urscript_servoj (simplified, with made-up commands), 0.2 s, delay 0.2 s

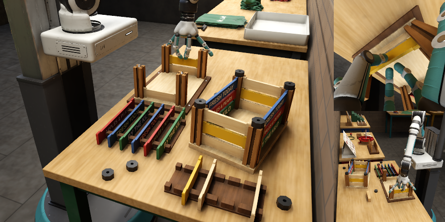R joints -55 29 118 -8 39 151, 325 338 109, 0 -15 -99, 0 -99 15, 20, tips 0 -18 146, 112 -36 130, 11 15 147, -10 15 147, -108 -36 133. Torso joints 723. Base. Camera 722 -842 558, -32 80 -51, 93 38 0
servoj([-0.9549, 0.5098, 2.0656, -0.1364, 0.6885, 2.6326])
rq_move(222)
set_thumb([0.000, -0.018, 0.146])
set_index([0.112, -0.036, 0.130])
set_middle([0.011, 0.015, 0.147])
set_ring([-0.010, 0.015, 0.147])
set_little([-0.108, -0.036, 0.133])
set_torso([0.723])
set_base([0.000, 0.000, 0.0000])

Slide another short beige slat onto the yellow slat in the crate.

servoj([-0.8871, 0.3191, 2.0857, -0.0849, 0.8531, 2.6583])
set_thumb([0.000, -0.018, 0.147])
set_ring([-0.011, 0.015, 0.147])
set_little([-0.111, -0.037, 0.130])
set_base([0.000, 0.000, -0.0001])
